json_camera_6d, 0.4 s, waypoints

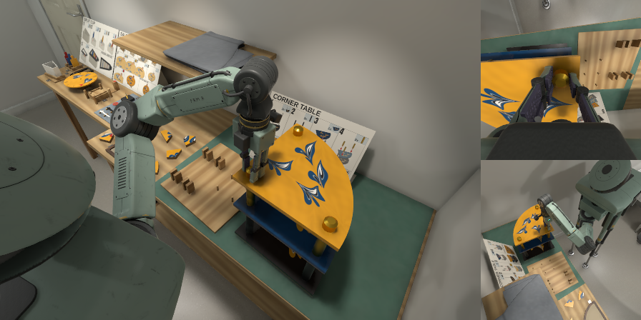R 29 23 657, 0 70 71, -70 -51 50, 28. Base. Camera 1604, 0 -70 -71
{"arm": {"position": [0.029, 0.023, 0.657], "rotation": [-0.719, 0.492, -0.491, -0.695, -0.513, 0.504], "gripper": 0.028}, "base": [0.000, 0.000, 0.000]}

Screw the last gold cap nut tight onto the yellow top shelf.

{"arm": {"position": [0.028, 0.023, 0.657], "rotation": [-0.999, 0.026, -0.023, -0.034, -0.709, 0.704], "gripper": 0.043}, "base": [-0.001, 0.000, 0.000]}
